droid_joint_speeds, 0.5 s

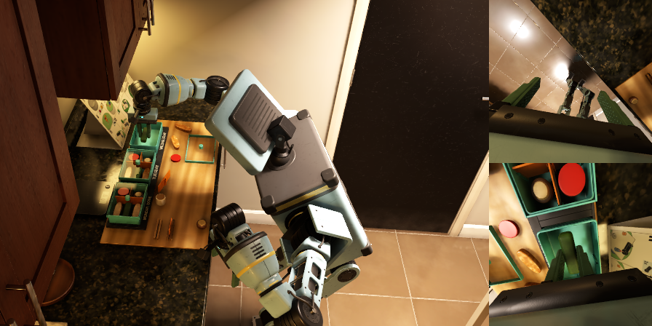R joints 124 61 -86 78 -89 100 -61, 550 -468 78, 0 0 -100, 98 -20 0, 23. L joints 144 69 -78 125 121 -113 83, 343 318 208, 0 0 -100, 35 -94 0, 110. Torso joints 392. Base. Camera 518 1207 1446, -17 -72 -67, -98 18 6

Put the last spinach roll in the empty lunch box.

[-0.14, 0.02, -0.02, 0.03, -0.04, -0.15, 0.03, 0.80, 0.00, 0.00, 0.00, 0.00, 0.00, 0.00, 0.00, 0.00, 0.000, 0.000, 0.000, 0.000]
